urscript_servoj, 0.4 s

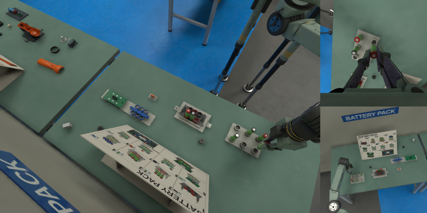R joints -49 106 83 70 77 101 -133, 816 128 131, 0 0 -100, 94 33 0, 16. Torso joints 579. Base. Camera 1145 -117 757, -37 -25 -90, -52 85 -3
servoj([-0.8512, 1.8440, 1.4564, 1.2259, 1.3483, 1.7681, -2.3247])
rq_move(222)
set_torso([0.579])
set_base([0.000, 0.000, 0.0000])

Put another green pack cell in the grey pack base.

servoj([-0.7276, 1.8951, 1.4272, 1.2214, 1.3088, 1.8105, -2.4129])
rq_move(255)
set_base([0.000, 0.000, -0.0001])
